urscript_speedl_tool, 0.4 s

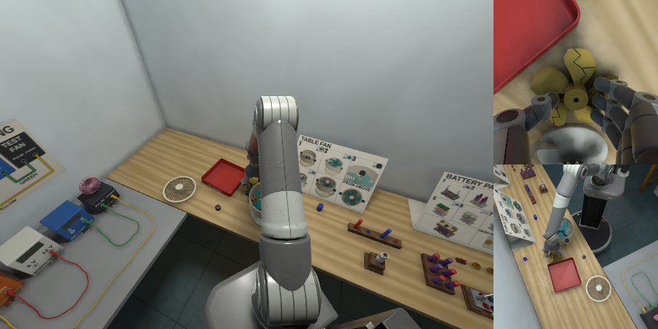R 49 850 665, 3 100 1, 94 -3 33, 53, tips 0 -39 176, 30 37 178, 0 37 178, -30 37 178. Base. Head -27 46. Camera 890, 0 72 70, 100 0 0

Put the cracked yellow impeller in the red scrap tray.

speedl(in_tool([0.000, 0.000, 0.000, 0.00, 0.00, 0.00]), a=5)
rq_move(197)
set_thumb([0.000, 0.036, -0.005])
set_index([0.000, -0.020, 0.000])
set_middle([0.000, -0.023, -0.002])
set_ring([0.000, -0.024, -0.003])
set_base([0.000, 0.000, 0.000])
set_head([0.00, 0.00])
